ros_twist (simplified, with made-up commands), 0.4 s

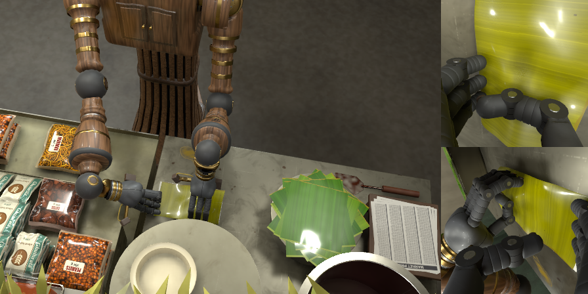R 666 159 1027, -17 87 -45, -4 -47 -88, 36, tips 0 17 124, 23 67 149, 0 71 148, -23 74 147. L 646 267 965, 34 0 -94, -94 1 -34, 0, tips 0 -22 110, 23 -38 147, 0 -38 147, -23 -38 147. Camera 1224 320 2410, -49 -1 -87, -15 99 7

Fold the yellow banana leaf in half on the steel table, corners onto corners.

right_twist: {linear: {x: 0.000, y: 0.000, z: 0.000}, angular: {x: 0.00, y: 0.00, z: 0.00}}
right_gripper: {position: 0.039}
right_thumb: {thumb_x: 0.000, thumb_y: 0.000, thumb_z: 0.000}
right_index: {index_x: 0.000, index_y: 0.000, index_z: 0.000}
right_middle: {middle_x: 0.000, middle_y: 0.000, middle_z: 0.000}
right_ring: {ring_x: 0.000, ring_y: 0.000, ring_z: 0.000}
left_twist: {linear: {x: -0.003, y: -0.039, z: -0.029}, angular: {x: 0.00, y: 0.00, z: 0.00}}
left_gripper: {position: 0.000}
left_thumb: {thumb_x: 0.000, thumb_y: 0.001, thumb_z: -0.003}
left_index: {index_x: 0.000, index_y: 0.000, index_z: 0.000}
left_middle: {middle_x: 0.000, middle_y: 0.000, middle_z: 0.000}
left_ring: {ring_x: 0.000, ring_y: 0.000, ring_z: 0.000}
